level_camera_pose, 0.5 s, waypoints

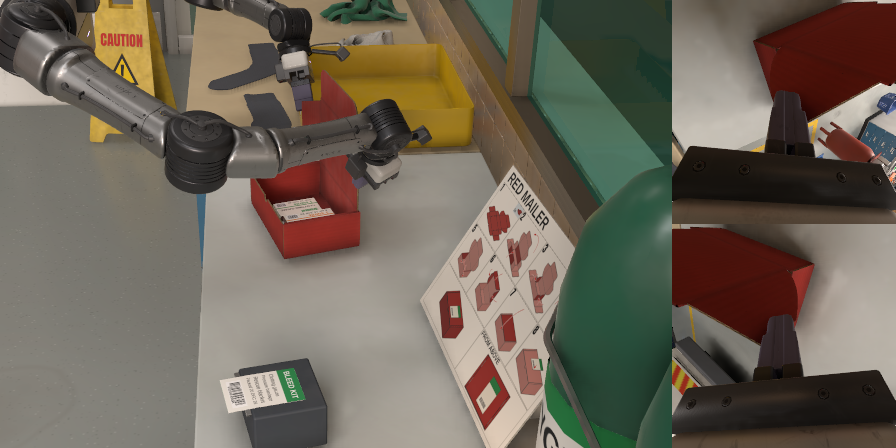R 57 843 1630, -18 83 53, 60 52 -61, 0. L -60 843 1970, 19 82 -54, -10 -53 -84, 0. Camera 1827, 0 50 87, 100 -1 0
R514711657482583553560552439000 L485711742519582446490447416000

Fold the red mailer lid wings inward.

R503712666482582554560553440000 L481712729519582446490447416000
